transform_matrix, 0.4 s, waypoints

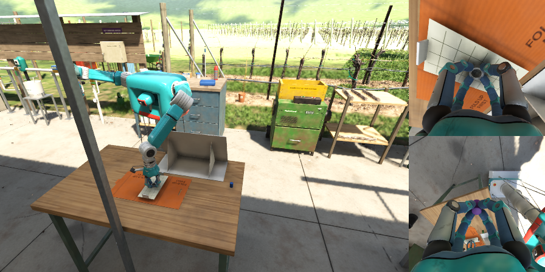R 437 -290 345, 0 0 -100, -71 71 0, 12, tips 0 -12 123, 12 0 123, 0 13 123, -14 0 123. L 502 421 28, -1 0 -100, 4 -100 0, 21, tips 0 17 122, 17 0 122, 0 -18 122, -17 0 122. Base. Camera 1037 1109 762, -73 -49 -48, -56 83 -1
right matrix: -0.708 -0.706 0.000 0.437 -0.706 0.708 0.001 -0.290 -0.001 0.000 -1.000 0.345; gripper: 0.012; thumb: 0.000 -0.012 0.123; index: 0.012 0.000 0.123; middle: 0.000 0.013 0.123; ring: -0.014 0.000 0.123
left matrix: 0.999 0.036 -0.008 0.502 0.036 -0.999 -0.002 0.421 -0.008 0.001 -1.000 0.028; gripper: 0.021; thumb: 0.000 0.017 0.122; index: 0.017 0.000 0.122; middle: 0.000 -0.018 0.122; ring: -0.017 0.000 0.122
base: 0.000 0.000 0.000

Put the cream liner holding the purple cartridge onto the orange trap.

right matrix: -0.708 -0.706 0.000 0.436 -0.706 0.708 0.001 -0.290 -0.001 0.000 -1.000 0.345; gripper: 0.000; thumb: 0.000 -0.001 0.116; index: -0.003 -0.004 0.115; middle: 0.001 -0.002 0.115; ring: 0.001 -0.004 0.115
left matrix: 0.999 0.036 -0.006 0.502 0.036 -0.999 -0.001 0.420 -0.006 0.001 -1.000 0.013; gripper: 0.007; thumb: 0.000 0.016 0.121; index: 0.017 0.000 0.121; middle: 0.000 -0.018 0.121; ring: -0.017 0.000 0.121
base: 0.000 0.000 -0.001
